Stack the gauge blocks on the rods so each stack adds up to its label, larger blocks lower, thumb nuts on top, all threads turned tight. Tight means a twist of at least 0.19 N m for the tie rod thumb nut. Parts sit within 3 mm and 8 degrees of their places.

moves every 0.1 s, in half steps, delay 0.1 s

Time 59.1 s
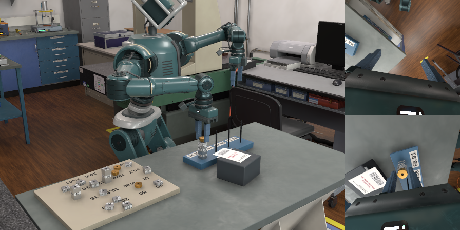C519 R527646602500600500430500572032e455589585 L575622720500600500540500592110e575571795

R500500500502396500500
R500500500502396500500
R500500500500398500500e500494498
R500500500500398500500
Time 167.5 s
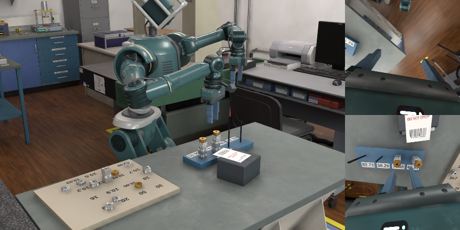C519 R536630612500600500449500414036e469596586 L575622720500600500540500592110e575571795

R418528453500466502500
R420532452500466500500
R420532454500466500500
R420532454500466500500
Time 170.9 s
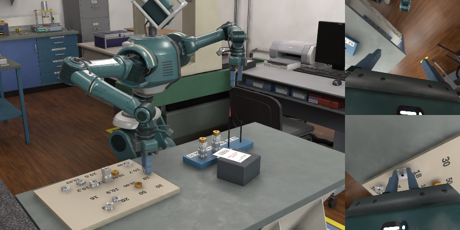C519 R476665577500600500541500409024e413578601 L575622720500600500540500592110e575571795

R514442509
R531426518
R550426532500498500500
R567436542500494500500
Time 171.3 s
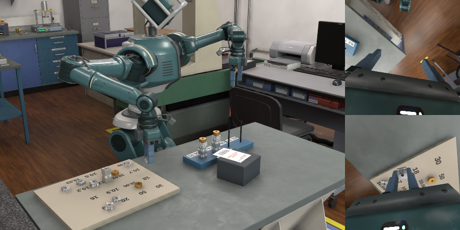C519 R479654579500600500541500409024e411578602 L575622720500600500540500592110e575571795

R579452550500492500500
R584466555500492500500
R586476556500490500500
R588480556500490500500
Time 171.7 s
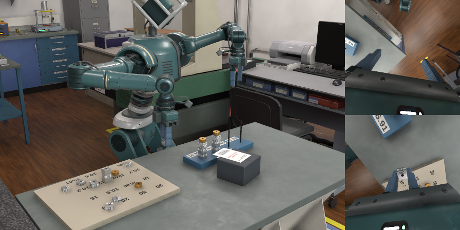C519 R496642590500600500546500411024e421583594 L575622720500600500540500592110e575571795

R588482556502490498500
R589482558502490498500
R589480558500490500500e612530479
R590480556500490500500
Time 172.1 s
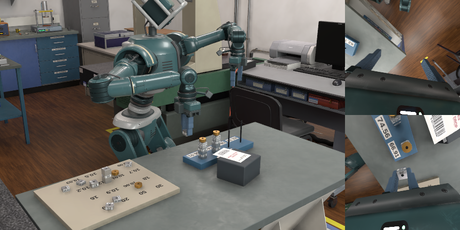C519 R515638602500600500553500415024e443593586 L575622720500600500540500592110e575571795

R590482556500490500500
R587482558500490500500
R587482558500490498500
R586486556502490498500e599488521
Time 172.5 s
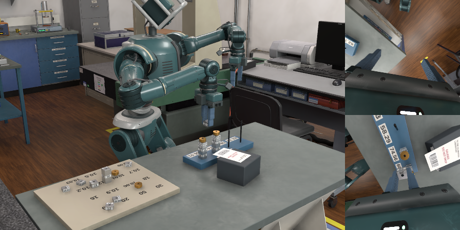C519 R535634614499600500559500419024e469597586 L575622720500600500540500592110e575571795

R579492550502490500500e590480525
R565496543500490500500e573482525
R543504529500492498500e543488517
R524510515500496498500e518490508 Le502502498
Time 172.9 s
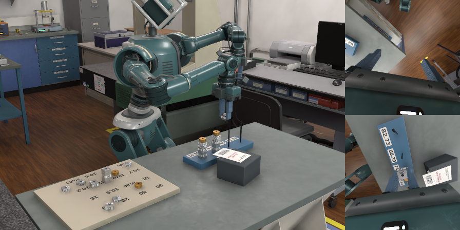C519 R552632625499600500565501424024e489595591 L575623720500600500540500592110e575571795

hold
hold
hold
hold
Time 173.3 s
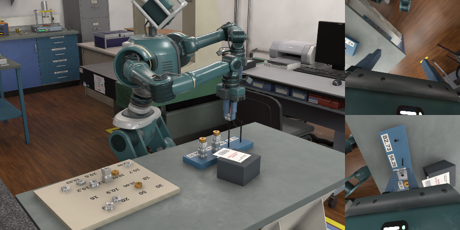C519 R555633627500600500566500425024e491594592 L575622720500600500540500592110e575571795

R500500500
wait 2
R500508502
R500520502
R502532500
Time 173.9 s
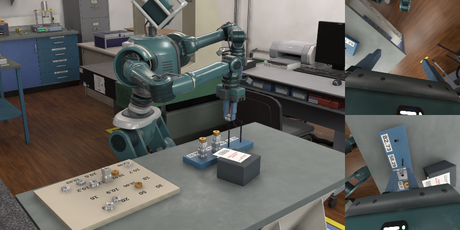C519 R555634627500600500566500425024e491594592 L575622720500600500540500592110e575571795

R502540500
R500540500
R498532500
R500520500
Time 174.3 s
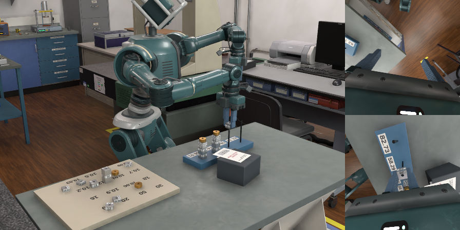C519 R556643627500600500566500425024e491597592 L575622720500600500540500592110e575571795

R500512500
hold
hold
hold
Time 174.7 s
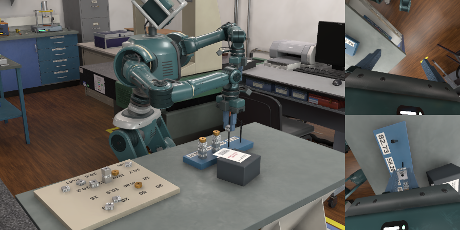C519 R556645627500600500566500425024e490599592 L575622720500600500540500592110e575571795

hold
R500508500
R500520500
R500536500
R500546500
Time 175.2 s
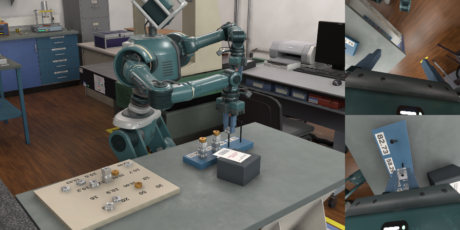C519 R556648627500600500566500425024e490600592 L575622720500600500540500592110e575571795

R500550502
R500546502
R500540502
R500530500
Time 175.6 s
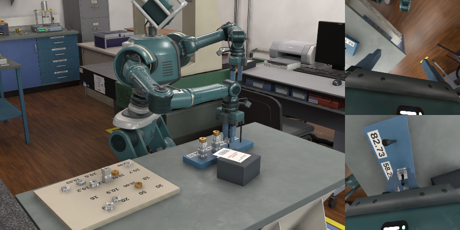C519 R556659627500600500566500425024e489604593 L575622720500600500540500592110e575571795

R500520500
R500512502
hold
hold
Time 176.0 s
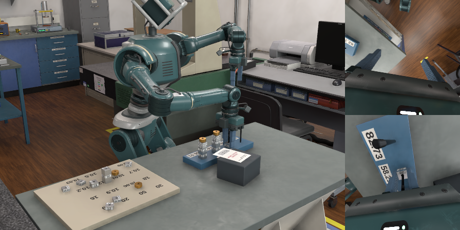C519 R556663627500600499566500425024e489606593 L575622720500600500540500592110e575571795

hold
R500500500
R500502502
hold
hold
R500500500
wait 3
R500500500500500500513
hold
hold
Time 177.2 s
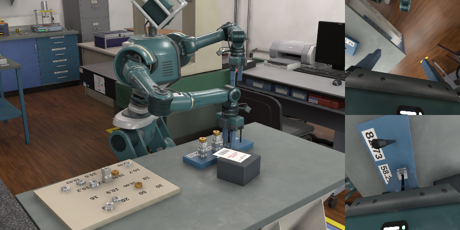C519 R556663627500600500566500425024e489606593 L575622720500600500540500592110e575571795

hold
hold
hold
R500486500
R500466500
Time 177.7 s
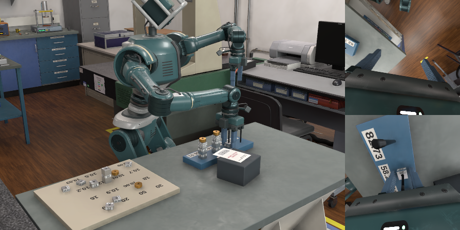C519 R556663627500600500566500425037e489606593 L575622720500600500540500592110e575571795

R495436497
R488414490
R471406480
R454412469
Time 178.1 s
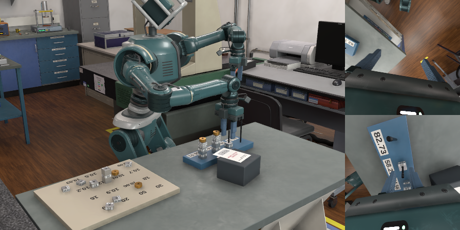C519 R554650626500600500566500425037e488601592 L575622720500600500540500592110e575571795

R435432459
R421454450
R412476444500502500500
R407494443
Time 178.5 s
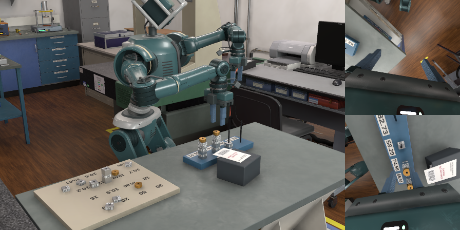C519 R541635618500600500566500425037e474594586 L575622720500600500540500592110e575571795

R407504443500502502500
R407506443500504502500
R407508443
R407508443
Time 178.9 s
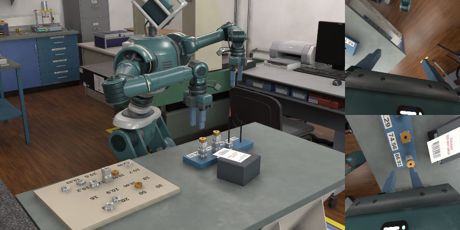C519 R520635606500600500564500424037e449592585 L575622720500600500540500592110e575571795

R407508443498502500500
R407506443498504502500
R407506443500504502500e408478545
R407506441e417484549
